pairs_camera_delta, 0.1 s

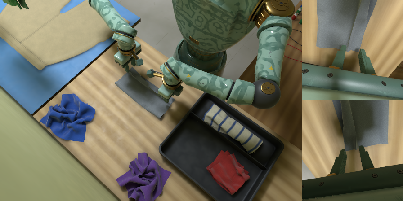R -92 -150 1035, 1 42 91, -65 69 -31, 31. L 76 -17 979, 0 41 91, 59 -74 32, 31. Base. Camera 933, 1 -41 -91

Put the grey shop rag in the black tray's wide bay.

R: position x=-1 y=-3 z=-6 rotation rx=-0.2 ry=-0.5 rz=+0.2 | L: position x=+0 y=-3 z=-7 rotation rx=-0.6 ry=-0.5 rz=+0.0 | base forward=+0 left=+0 turn_left=+0.0
